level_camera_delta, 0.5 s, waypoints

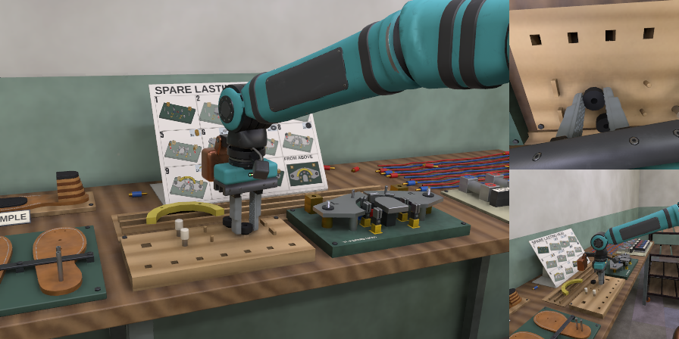R -12 361 872, 0 100 0, -85 0 -52, 27. Base. Camera 379, 0 28 96, 100 -2 0

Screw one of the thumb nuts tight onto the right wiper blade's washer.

R500470500500500500473 B500500500
